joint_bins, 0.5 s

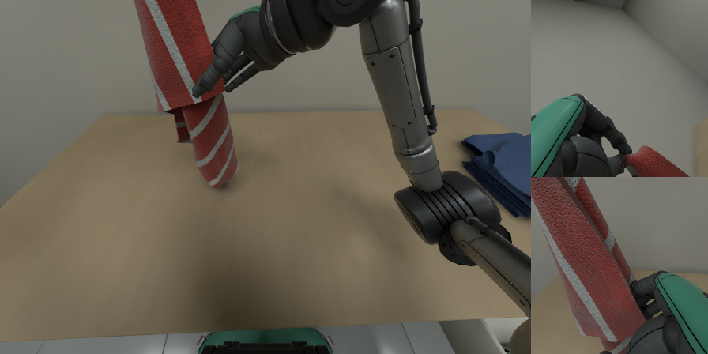R joints 75 15 -36 117 52 -86 82, 483 97 1088, -8 77 -64, 99 11 0, 45, tips 15 18 124, 21 77 125, 4 78 125, -12 76 122, -28 78 110. L joints 124 50 -56 81 129 -63 -30, 522 127 1342, 39 -60 -70, -15 71 -69, 0, tips 8 -43 122, 19 -50 124, 7 -45 63, -10 -43 56, -22 -42 51. Torso joints 159. Base. Head 0 35. Camera 189 0 1196, 66 0 -75, 0 -100 0

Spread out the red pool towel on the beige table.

126 129 132 122 141 133 112 80 127 130 129 128 122 128 128 121 128 128 123 128 128 125 128 128 128 128 128 128 128 128 0 128 128 128 128 128 128 128 128 128 128 128 128 128 128 128 128 128 128 128 128 128
